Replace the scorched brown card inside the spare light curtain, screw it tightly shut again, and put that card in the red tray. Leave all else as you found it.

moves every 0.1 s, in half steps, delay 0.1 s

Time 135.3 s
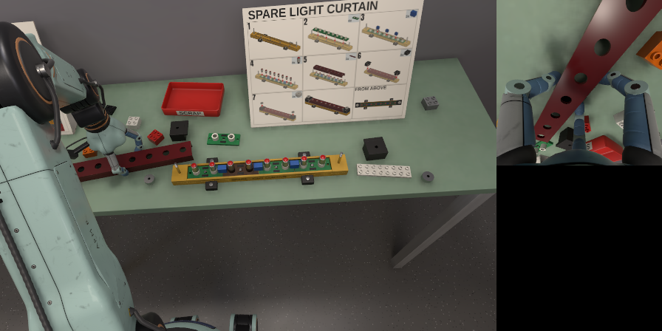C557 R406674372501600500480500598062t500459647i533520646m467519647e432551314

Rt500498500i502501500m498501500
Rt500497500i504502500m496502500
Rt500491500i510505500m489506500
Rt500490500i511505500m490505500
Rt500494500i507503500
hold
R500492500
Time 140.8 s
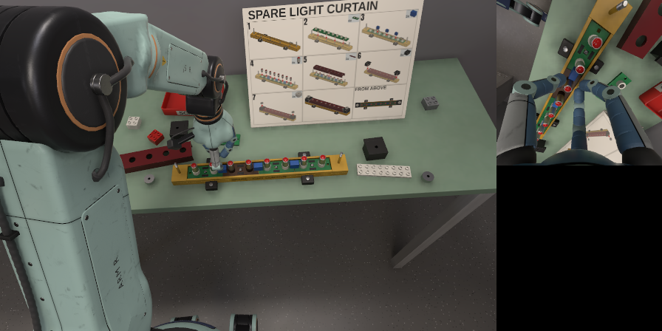C557 R472660363500600500496500600017t500469647i507504647m492504647e459538300

R499520502
R499528502
R500534500
R501530498
R501524498
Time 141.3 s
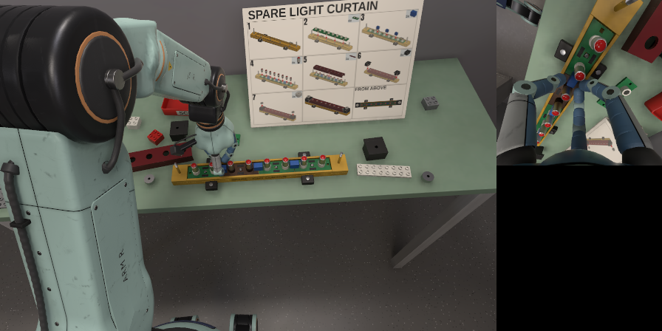C557 R472666363500600500496500600016t500469647i507504647m492504647e460540303

R500512500
hold
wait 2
Rt500505500i496498499m504498499
hold
Rt500505500
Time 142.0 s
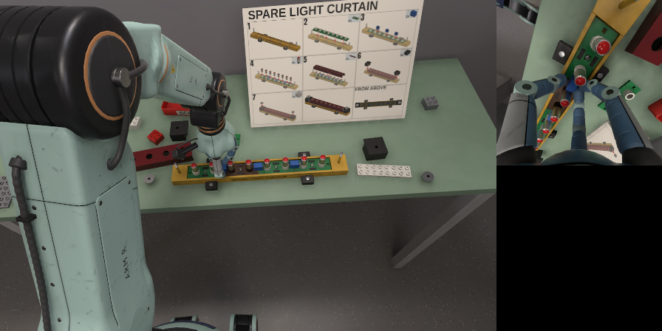C557 R472669363500600500496500600013t500471647i506504647m493503647e460541305

Rt500505500
Rt500505500i497499499
Rt500501499m504499498
Rt500504498i492496496m508496496
hold
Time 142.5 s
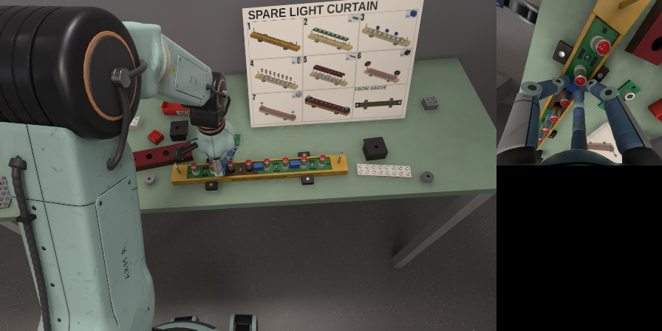C557 R472669363500600500496500600010t500475647i506503648m493503647e460541305

hold
hold
R500486500
R500470500
R500456500
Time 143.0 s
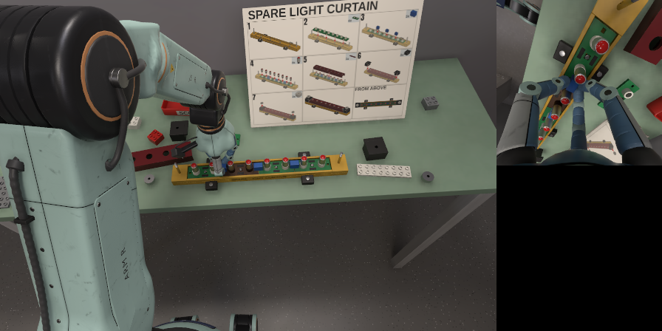C557 R472667363500600500496500600009t500476646i506502647m494502647e460541304

R498450499
R495444507
R490442520498502499500
R479462548498506499500
R466484575500508500500
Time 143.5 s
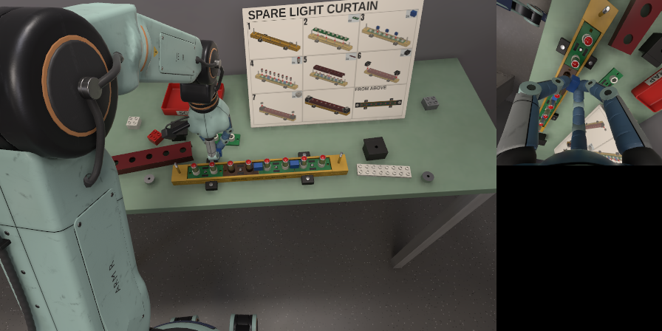C557 R471652366500600500498500600009t500476646i506502647m494502647e458537298

R459496589500510500500
R456500595502510501500
R456502595502510501500
R458506591502510501500
R466526570502508501500
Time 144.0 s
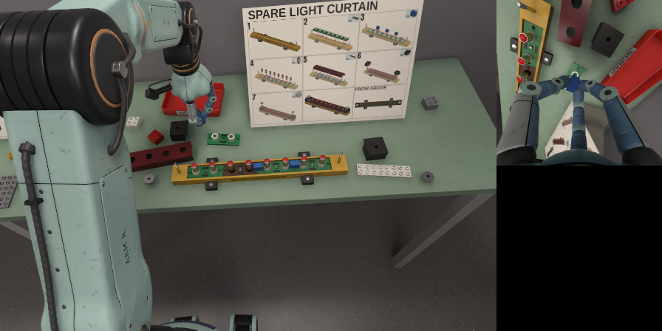C557 R459651391500600500507500600009t500476646i506502647m494502647e455547312

R477548547
R489558523502502501500
R497556507
R500546500
R501536498
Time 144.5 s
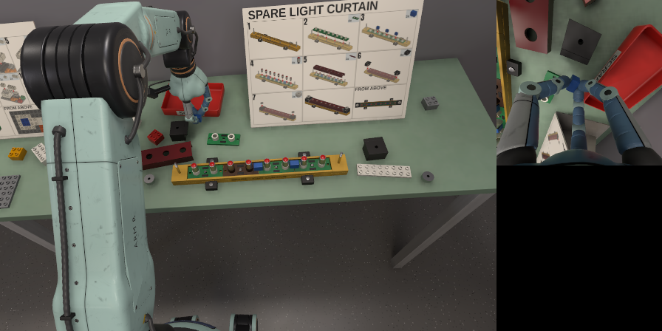C557 R455664400500600500511500599009t500476646i506502647m494502647e454558324

R501520498
hold
R500500500
hold
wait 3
R500508500
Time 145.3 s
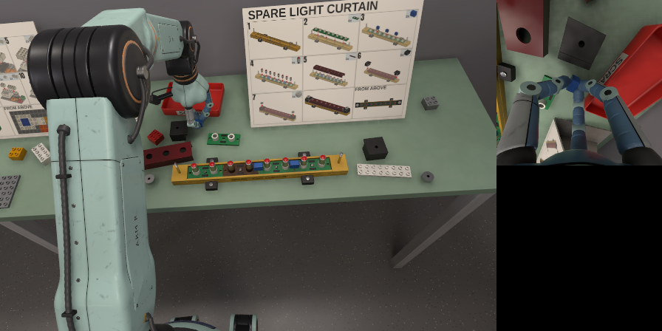C557 R455668400500600501510499599009t500476646i506502647m494502647e454560325

R500516500
R500518500502502501500
R500518500
hold
R500504500
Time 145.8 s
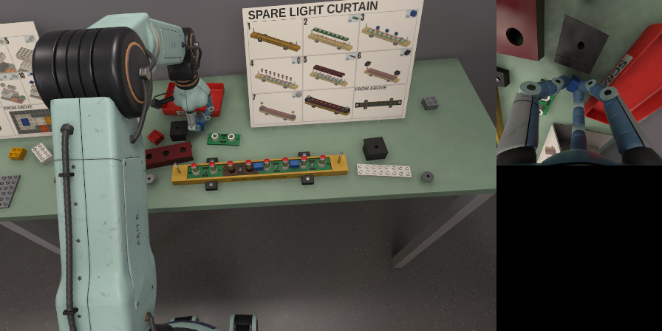C557 R455672400500600501511499599009t500476646i506502647m494502647e454561326

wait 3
Rt500502499i496498498m504498498
Rt500501500i499500500m501500500
Rt500498500i502501500m498501500
Rt500496500i504502500m496502500
Rt500489500i513508499m487508499
Rt500485500i520512499m480512499
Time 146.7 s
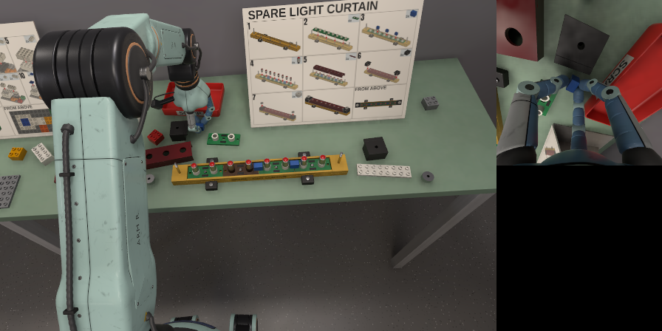C557 R455672400500600501511499599016t500472646i509504647m491504647e454561326

Rt500492500
Rt500501500m490507500
Rt500507500
hold
hold
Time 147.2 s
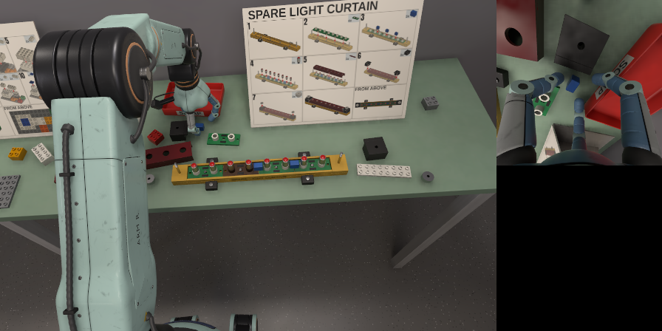C557 R455672400500600501511499599048t500466647i527515647m473516647e454561326

hold
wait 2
R500484500
R500468500
R500450500
R503438499
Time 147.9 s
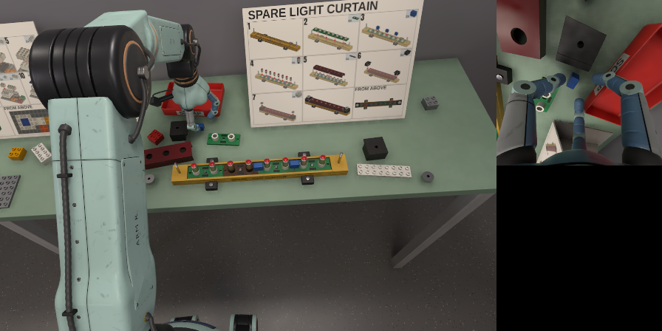C557 R455669400500600501511499599048t500468647i528515647m473516647e454559325

R515438489
R529446475498496499500
R550472455498494499500
R565498439498492499500
R575510430500492500500
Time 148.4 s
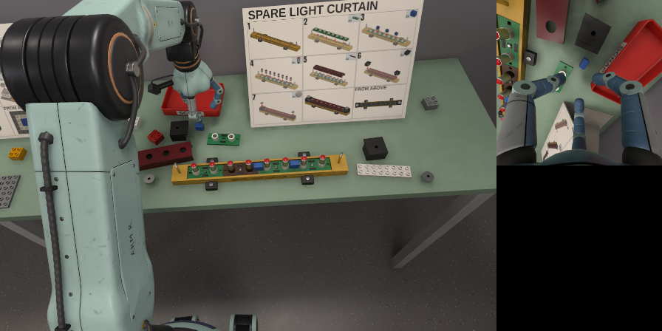C557 R461655395500600501509499600048t500468647i528515647m473516647e456551317

R577512429500492500500
R577512429498490499500
R577512429496490499500
R577512429498492499500
R570510437498492499500
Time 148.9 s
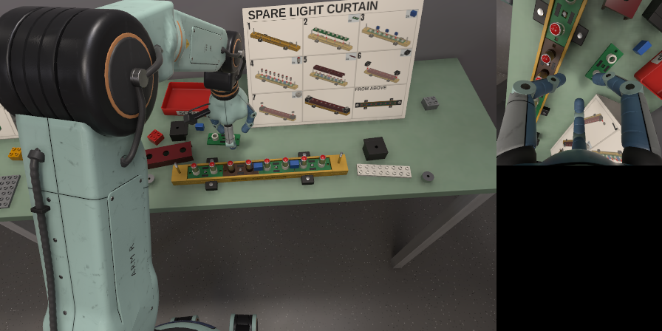C557 R482658375500600501500499600048t500468647i528515647m473516647e464543307

R553508452498494499500
R531506469498496499500
R514502486
R505500498
hold
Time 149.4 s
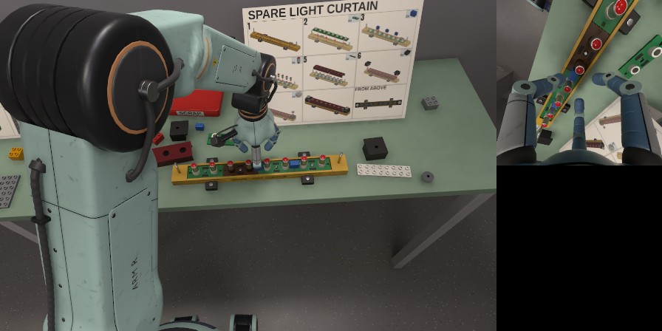C557 R495660364500600500495500600048t500468647i528515647m473516647e468541303

hold
hold
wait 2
Ri494497501m506497501
hold
Ri494497501m506497501
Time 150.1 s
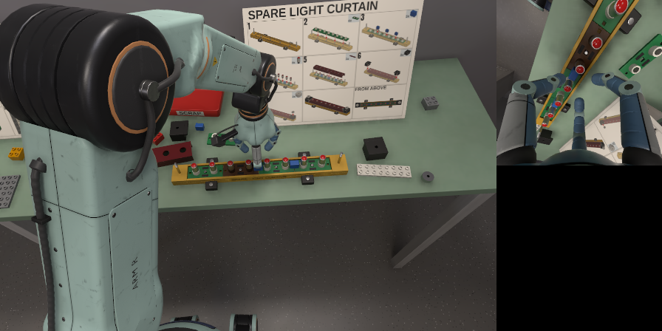C557 R495660364500600500495500600044t500468647i525514647m475515647e468541303

Ri494497501m506497501
Ri494497501m506496501
Ri494497501m506496501
Ri493496500m507496500
Ri492495499m508495498
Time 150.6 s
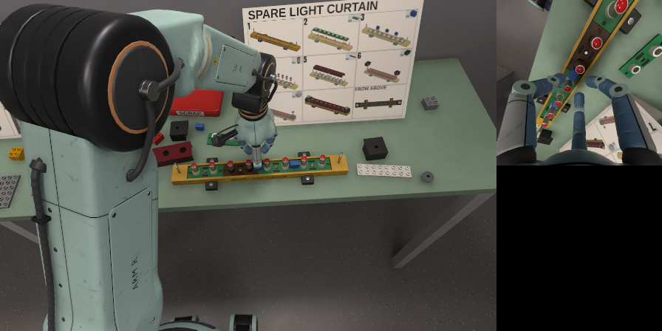C557 R495660364500600500495500600031t500468646i517510649m484510649e468541303

Ri491495497m509495497
Ri494496498
Rm503498499
hold
R500502500
R500510500
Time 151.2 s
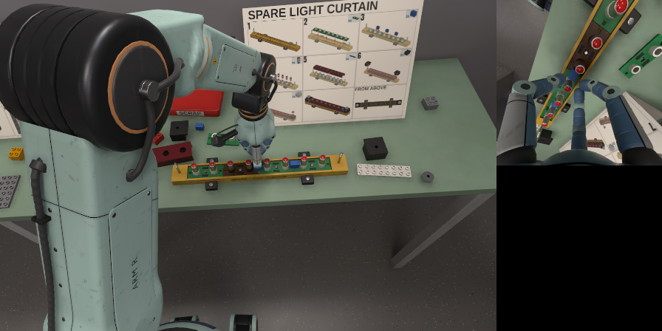C557 R495660364500600500495500600017t500468646i508504647m492504647e468541303

R499518502
R499528502
R500534500
R501530498
R499522497
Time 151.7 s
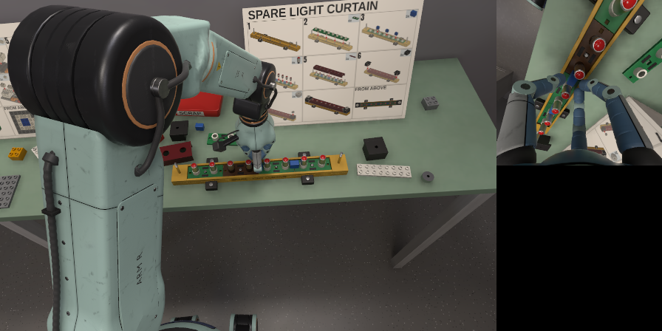C557 R495666364500600500495500600017t500468646i508504647m492504647e469543306

R501512498
R500504500
hold
hold
Rt500505500i496498500m504498500
hold
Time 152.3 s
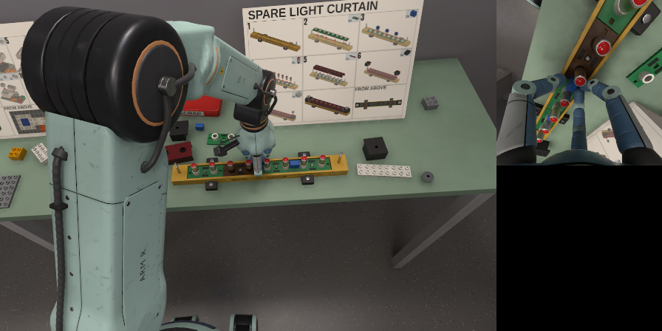C557 R495669364500600500495500600017t500468646i508504647m492504647e469544307

Rt500505500
Rt500505500
Rt500505500
Rt500501500i496499498m504499498
Rt500503499i492496496m508496496
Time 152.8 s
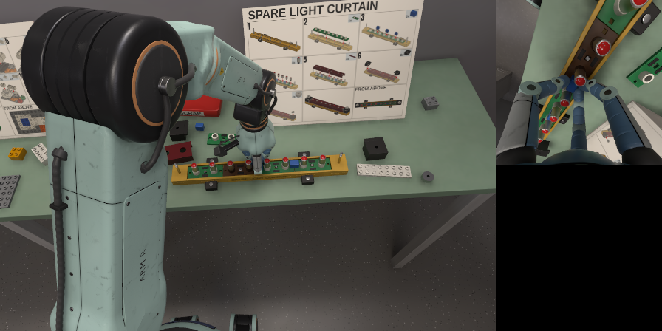C557 R495669364500600500495500600010t500475647i507503648m493503648e469544307

Rt500504498i491496495m509496495
Rt500505498i490495495m509495495
hold
hold
R500486500
